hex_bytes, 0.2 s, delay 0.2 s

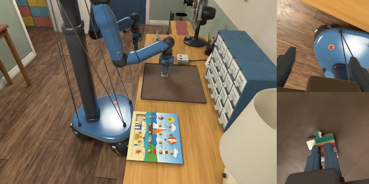R 187 724 1075, 0 100 0, 98 0 -18, 11. L -23 697 1433, 0 100 0, 13 0 -99, 94. Base. Camera 750, 0 64 77, 100 0 0

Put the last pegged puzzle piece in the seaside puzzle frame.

7F98017767F77FE80FFFF800800800800800800000800800800
